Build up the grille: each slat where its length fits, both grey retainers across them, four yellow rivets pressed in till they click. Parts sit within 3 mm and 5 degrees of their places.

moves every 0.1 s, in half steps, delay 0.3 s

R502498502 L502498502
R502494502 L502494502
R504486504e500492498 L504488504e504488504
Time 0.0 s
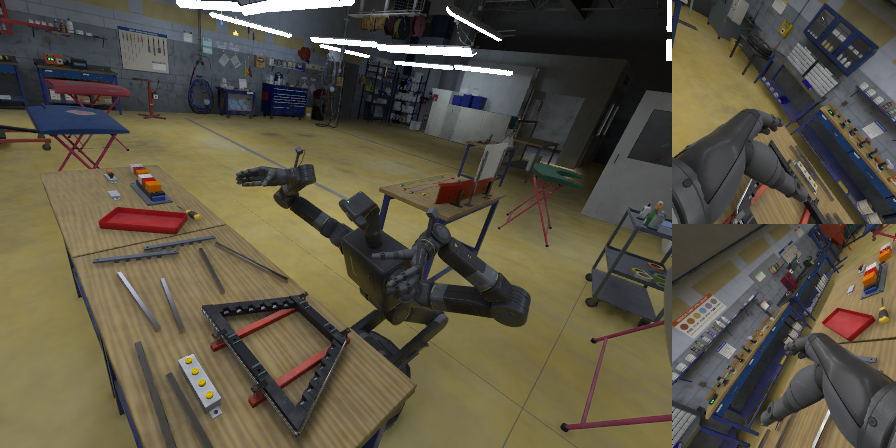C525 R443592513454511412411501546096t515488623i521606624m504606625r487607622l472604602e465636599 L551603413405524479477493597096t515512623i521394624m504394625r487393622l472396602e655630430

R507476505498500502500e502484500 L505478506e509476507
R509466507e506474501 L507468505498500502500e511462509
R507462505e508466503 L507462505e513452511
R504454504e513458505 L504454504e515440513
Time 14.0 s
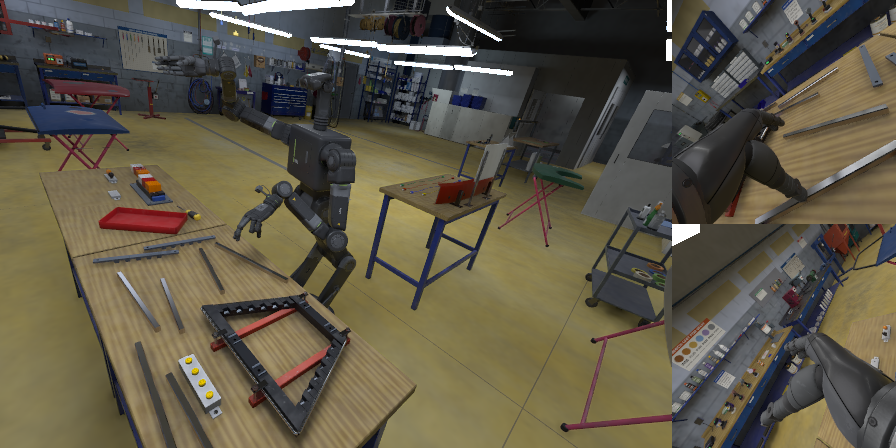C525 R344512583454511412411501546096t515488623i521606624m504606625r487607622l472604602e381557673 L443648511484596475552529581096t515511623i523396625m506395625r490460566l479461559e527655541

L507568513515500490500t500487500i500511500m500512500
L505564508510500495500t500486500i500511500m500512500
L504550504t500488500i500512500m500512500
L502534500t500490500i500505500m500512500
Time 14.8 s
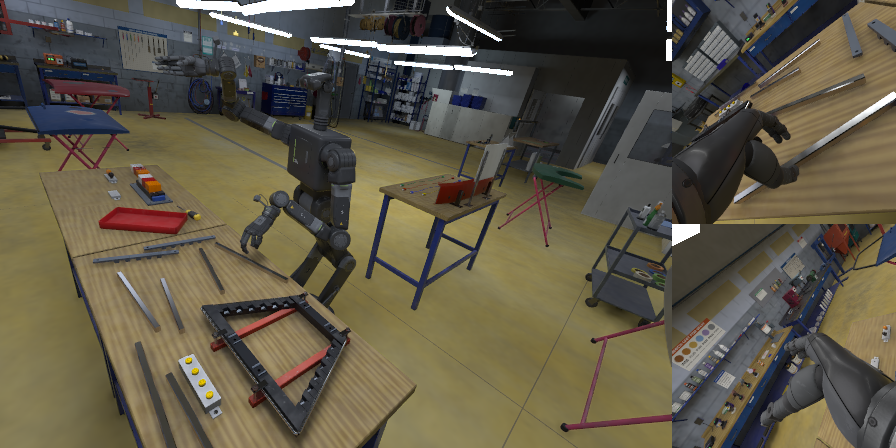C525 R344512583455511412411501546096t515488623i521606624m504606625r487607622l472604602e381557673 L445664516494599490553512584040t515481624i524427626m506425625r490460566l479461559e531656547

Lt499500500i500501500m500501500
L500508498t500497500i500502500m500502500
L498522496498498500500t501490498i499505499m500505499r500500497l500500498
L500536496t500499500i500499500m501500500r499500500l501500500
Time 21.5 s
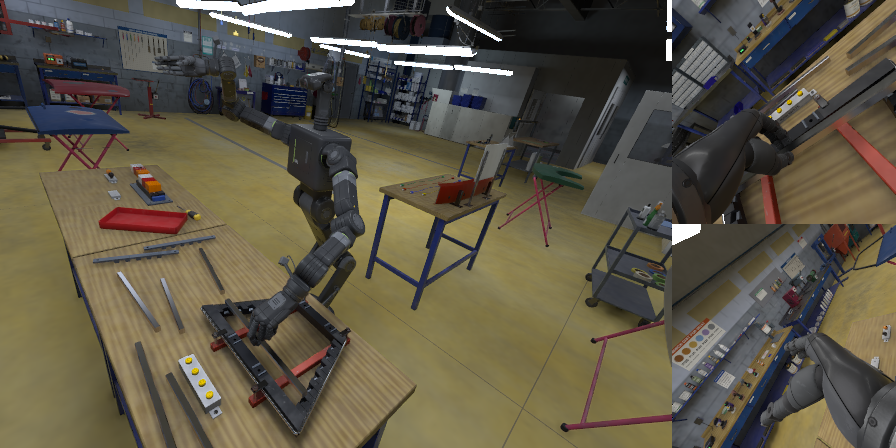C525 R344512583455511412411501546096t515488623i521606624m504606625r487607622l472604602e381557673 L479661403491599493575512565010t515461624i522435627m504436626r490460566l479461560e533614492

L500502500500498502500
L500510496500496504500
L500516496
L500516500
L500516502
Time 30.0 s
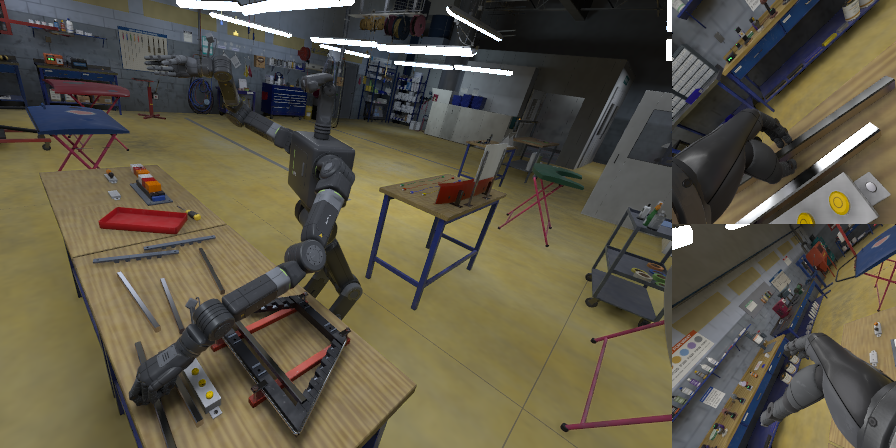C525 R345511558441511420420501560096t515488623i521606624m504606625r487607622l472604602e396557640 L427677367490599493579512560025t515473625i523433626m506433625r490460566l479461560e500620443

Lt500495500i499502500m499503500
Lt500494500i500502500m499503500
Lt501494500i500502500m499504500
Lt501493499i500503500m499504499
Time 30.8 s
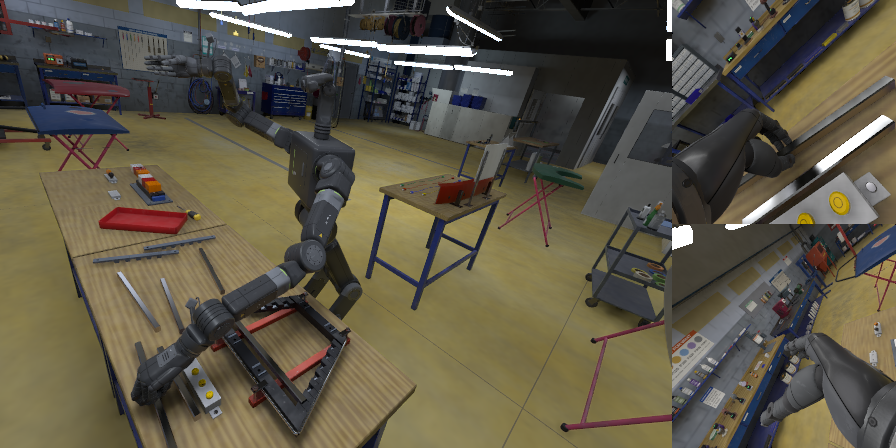C525 R345512558440511420420501560096t515488623i521606624m504606625r487607622l472604602e396557640 L427677367490599493579512560012t515465625i522437626m504438626r490460566l479461560e500620443

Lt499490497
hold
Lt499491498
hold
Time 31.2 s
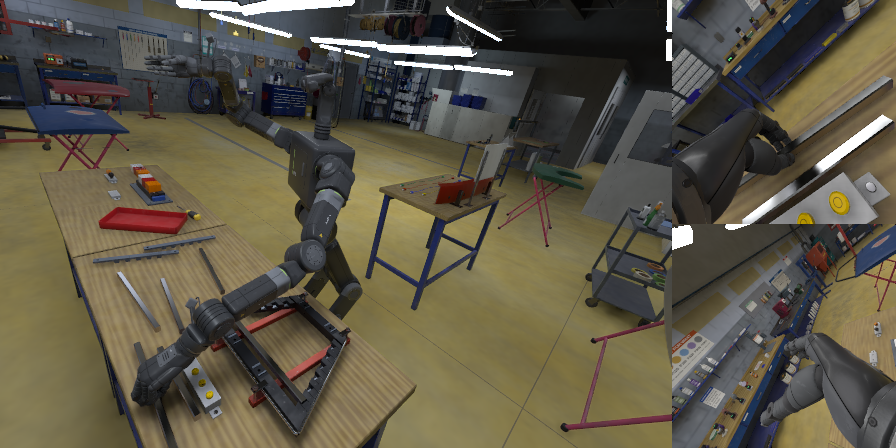C525 R345512558440511420420501560096t515488623i521606624m504606625r487607622l472604602e396557640 L427677367490599493579512560011t515463625i521437627m503438626r490460566l479461560e500620443

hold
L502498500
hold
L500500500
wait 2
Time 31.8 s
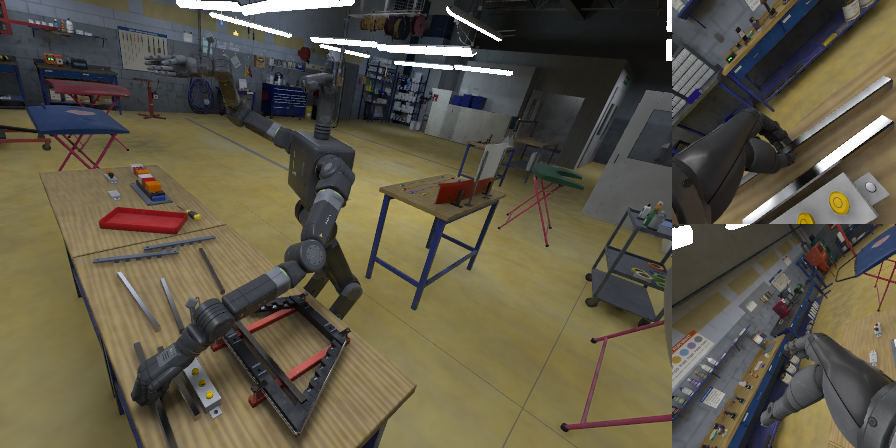C525 R345512558440511420420501560096t515488623i521606624m504606625r487607622l472604602e396557640 L427677367490599493579512560011t514463626i521437627m503438626r490460566l479461560e500620443

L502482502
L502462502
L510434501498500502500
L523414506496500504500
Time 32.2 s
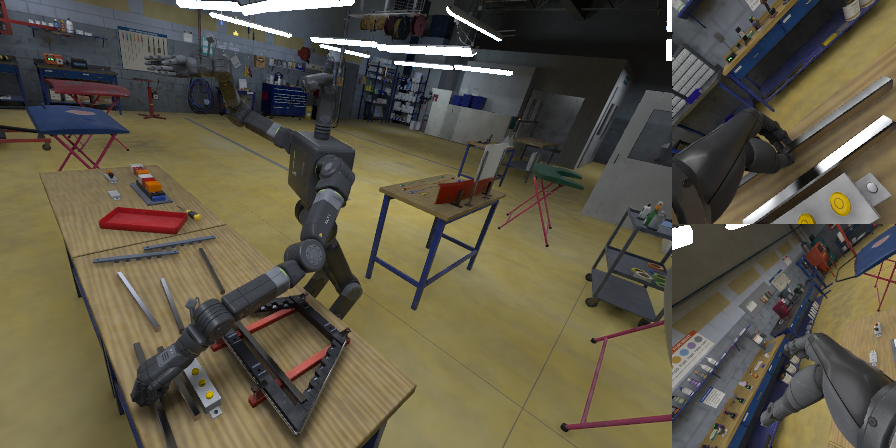C525 R345512558440511420420501560096t515488623i521606624m504606625r487607622l472604602e396557640 L427677367490599493579512560011t514463626i521437627m503438626r490460566l479461560e500620443

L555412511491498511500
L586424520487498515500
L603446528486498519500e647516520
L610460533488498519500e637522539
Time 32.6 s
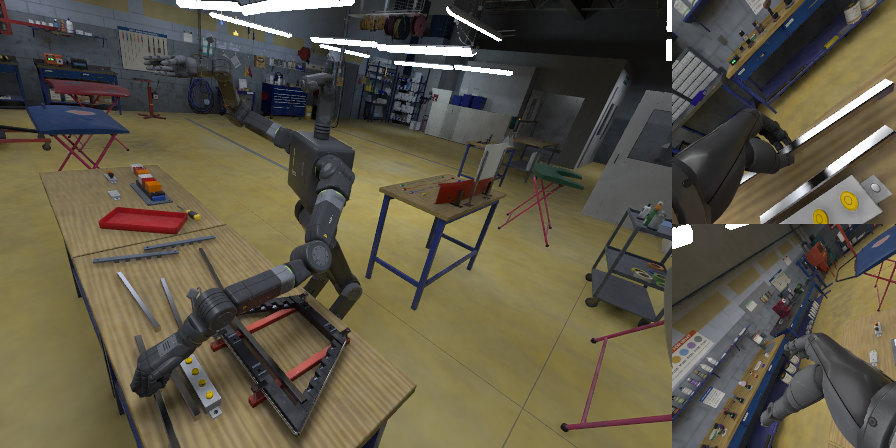C525 R345512558441512420420501560096t515488623i521606624m504606625r487607622l472604602e396557640 L429666367489599492579514560011t514464626i521437627m503438626r490460566l479461560e507620441

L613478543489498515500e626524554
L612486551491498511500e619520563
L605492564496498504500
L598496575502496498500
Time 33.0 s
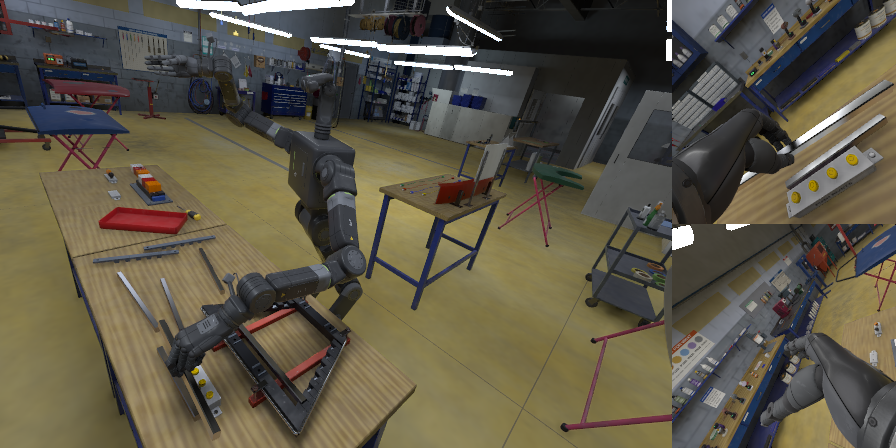C525 R346511558441511420420501560096t515488623i521606624m504606625r487607622l472604602e396557641 L447655371478596483576528559011t514464626i521437627m503438626r490460566l479461560e534623444

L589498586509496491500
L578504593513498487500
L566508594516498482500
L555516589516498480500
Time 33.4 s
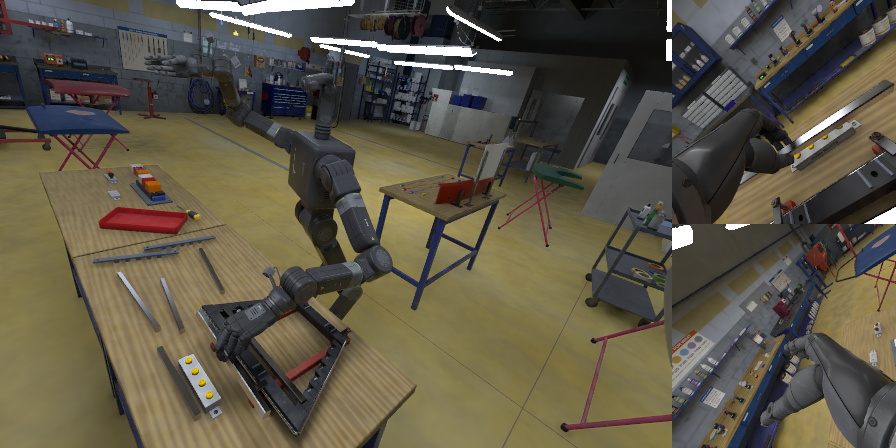C525 R345511558441511420420501560096t515488623i521606624m504606625r487607622l472604602e396557640 L467653382474594479573533559011t514464626i521437627m503438626r490460566l479461560e555626457

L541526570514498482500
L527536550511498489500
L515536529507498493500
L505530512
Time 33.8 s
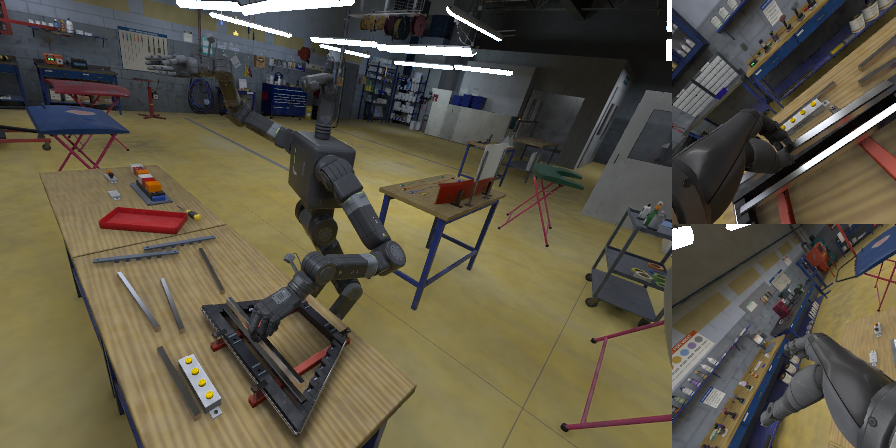C525 R346511558441511420420501560096t515488623i521606624m504606625r487607622l472604602e396557640 L481654401485598487575520563011t514464626i521437627m503438626r490460566l479461560e567626468

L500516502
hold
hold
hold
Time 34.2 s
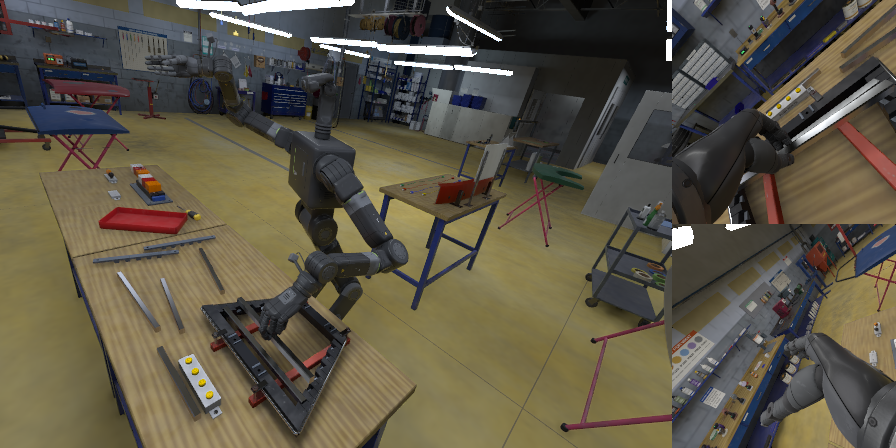C525 R346511558440511420420501560096t515488623i521606624m504606625r487607622l472604602e396557640 L485661408490599492575513564011t514464626i521437627m503438626r490460566l479461560e570627473

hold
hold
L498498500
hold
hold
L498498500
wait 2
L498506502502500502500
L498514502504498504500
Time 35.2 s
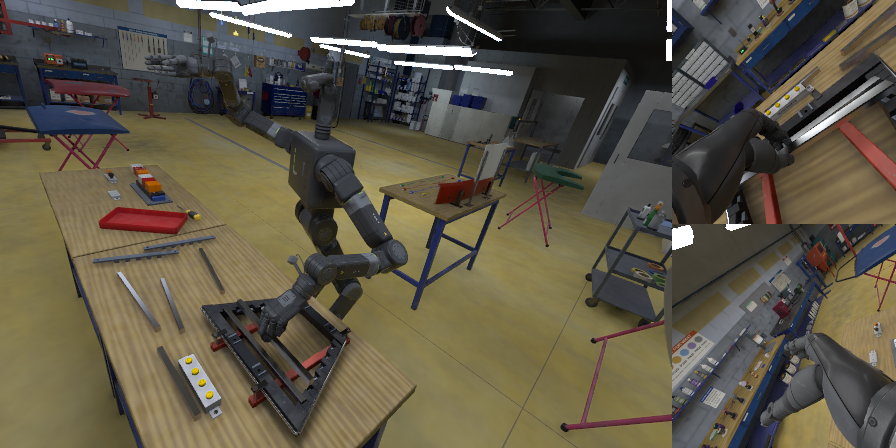C525 R345511558440511420420501560096t515488623i521606624m504606625r487607622l472604602e396557640 L485662407490599492575512565011t514464626i521437627m503438626r490460566l479461560e570628473

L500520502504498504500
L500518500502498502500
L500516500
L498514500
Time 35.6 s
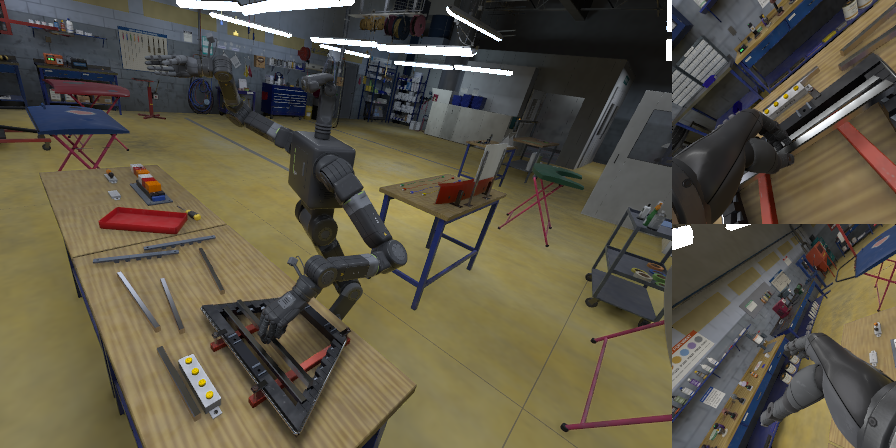C525 R345511558440511420420501560096t515488623i521606624m504606625r487607622l472604602e396557640 L485664408489599494575512565011t514464626i521437627m503438626r490460566l479461560e569628473

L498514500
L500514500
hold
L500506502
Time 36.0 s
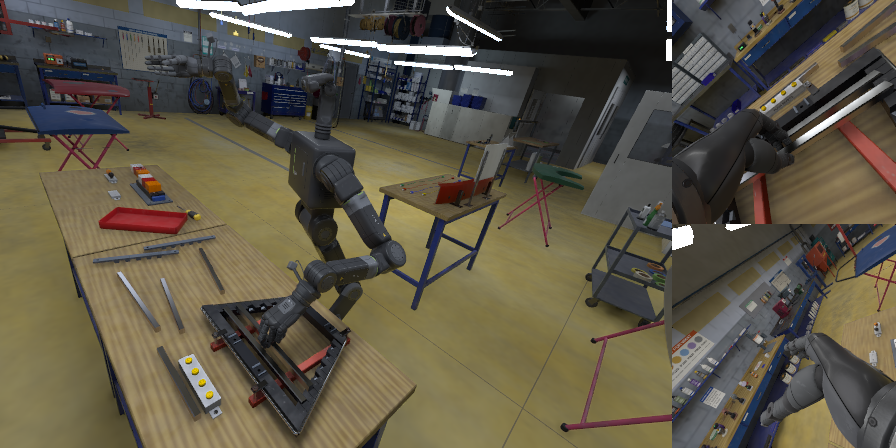C525 R345511558440511420420501560096t515488623i521606624m504606625r487607622l472604602e396557640 L485668407489599494574512566011t514464626i521437627m503438626r490460566l479461560e569629474

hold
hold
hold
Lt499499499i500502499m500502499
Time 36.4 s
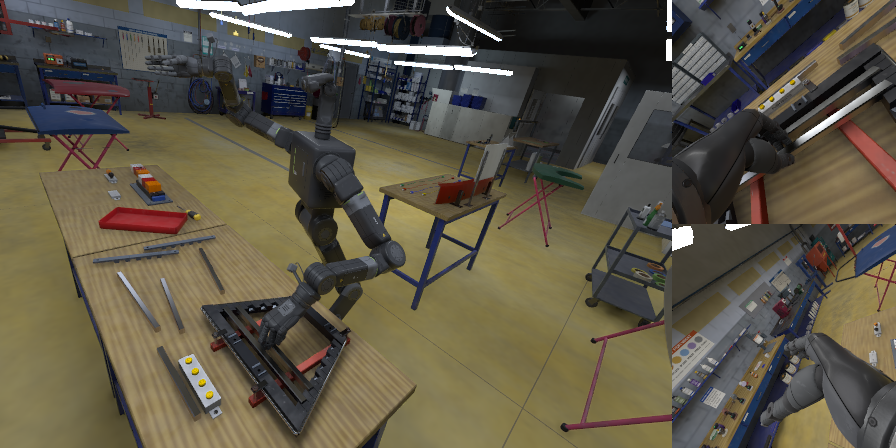C525 R346511558440511420420501560096t515488623i521606624m504606625r487607622l472604602e396557640 L485669408489599494574512566011t514464626i521438627m503438625r490460566l479461560e569630475

Lt500501500i500501500m500501500
Li500499500m500499500
Lt500501500i500498500m500498500
Lt500501500i500497500m500497500
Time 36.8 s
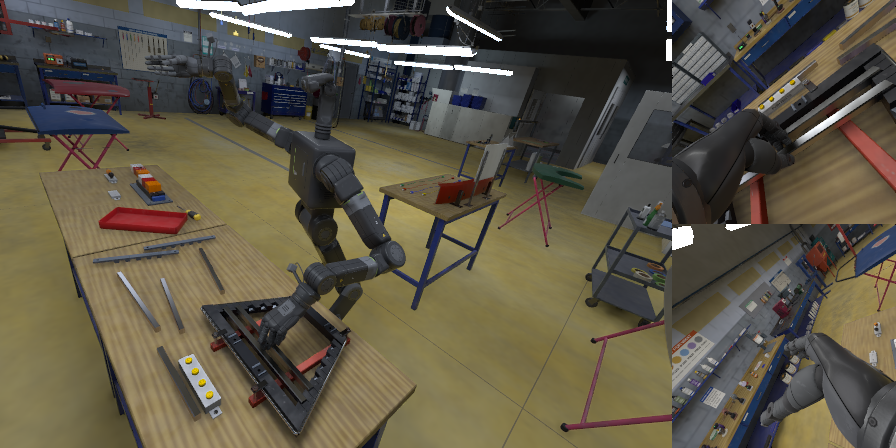C525 R346511558440511420420501560096t515488623i521606624m504606625r487607622l472604602e396557640 L485669408489599494574512566012t514465626i521438626m503438625r490460566l479461560e569630475

Lt500502500i499497500m500497500
Lt500509499i500494500m501491500
Lt501506499i502498499m502492500
Li502501499m502493500
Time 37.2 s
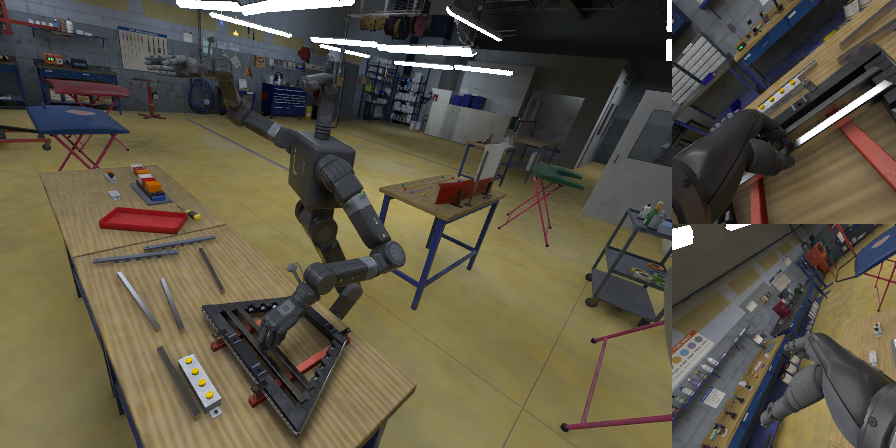C525 R345511558440511420420501560096t515488623i521606624m504606625r487607622l472604602e396557640 L485669408489599494574512566016t514467626i521435626m503436625r490460566l479461560e568630475

Lt501500499i502503499m502494501
L498494498m502494501
L498484498m503494501
L498466500
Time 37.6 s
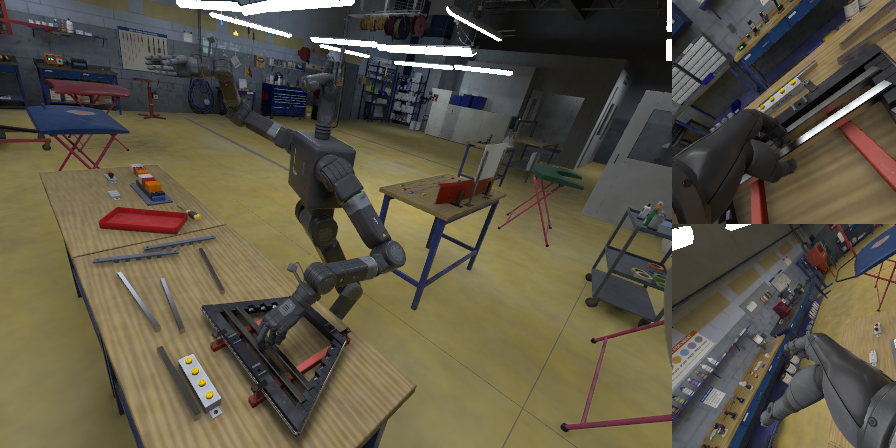C525 R346511558440511420420501560096t515488623i521606624m504606625r487607622l472604602e396557640 L485669408489599494574512566026t515473625i523433626m505431624r490460566l479461560e569630475

L498450500
L498440500m499503500
L498442500m499506500
L498452502m499507500
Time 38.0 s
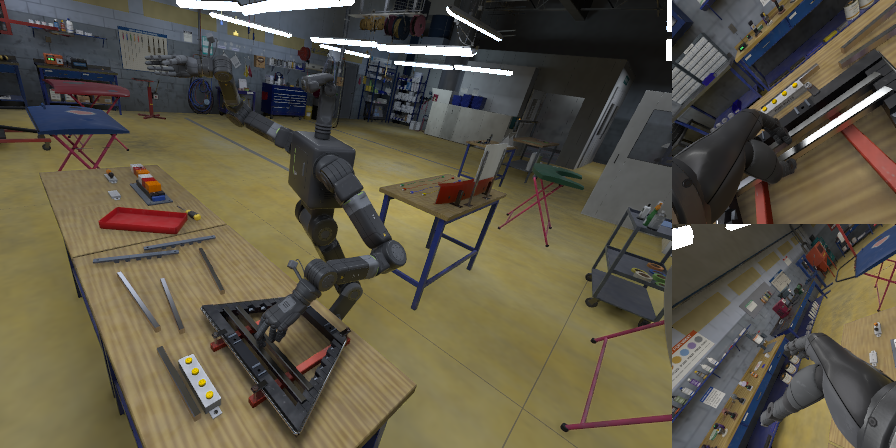C525 R345511558440511420420501560096t515488623i521606624m504606625r487607622l472604602e396557640 L485665407488599494574512566027t515472625i523434625m508425625r490460566l479461560e569629474

L500466502m499506500
L500478502
Lm500502500
hold
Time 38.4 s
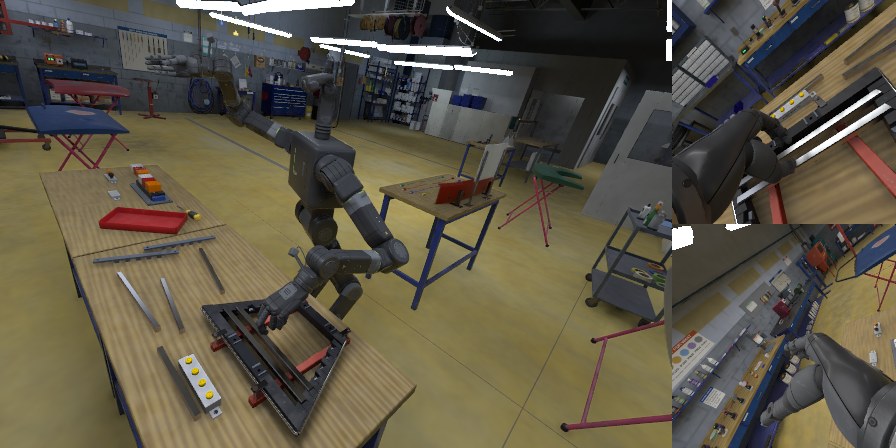C525 R345511558440511420420501560096t515488623i521606624m504606625r487607622l472604602e396557640 L485655407489599494574512566024t515472624i523435625m507431625r490460566l479461560e570626471

hold
hold
B500492505
B499479512
B498465521
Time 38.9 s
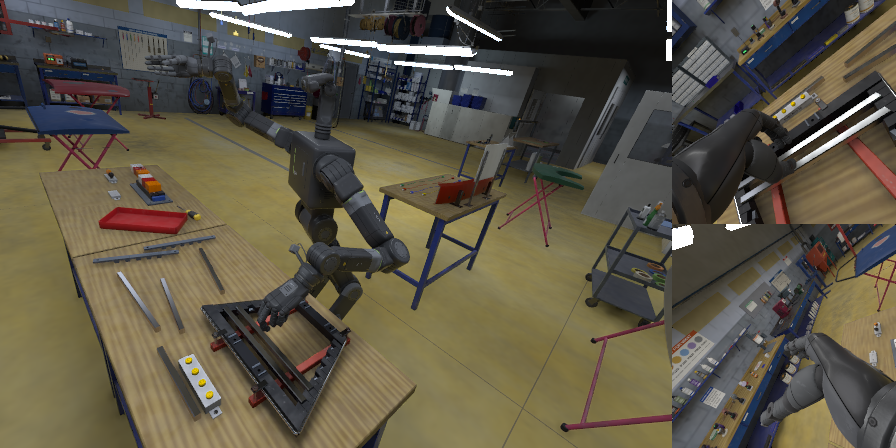C525 R345511558440511420420501560096t515488623i521606624m504606625r487607622l472604602e396557640 L485653408489599494574512566023t515472625i523435625m506434625r490460566l479461560e570625471

B498453527
B498446531
B497443532
B497446531
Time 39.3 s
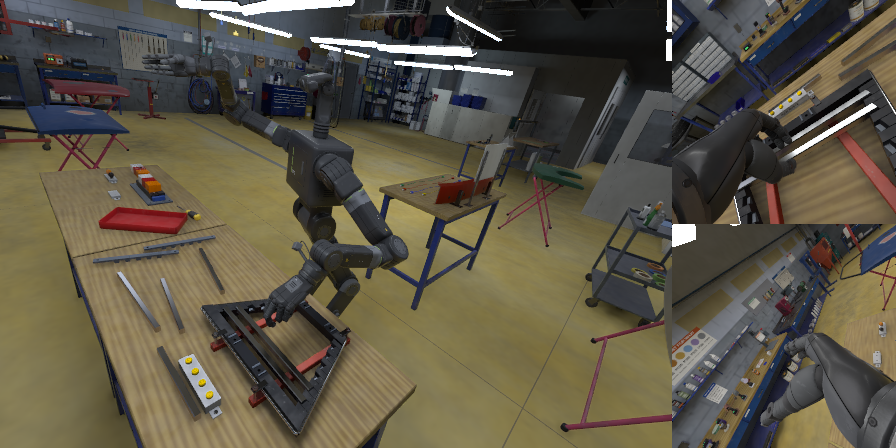C525 R342511560444512418417501556096t515488623i521606624m504606625r487607622l472604602e391557645 L488654416489599494571512569023t515472625i523435625m506434625r490460566l479461560e570625480

B498453527
B499464521
B499477514
B500491506
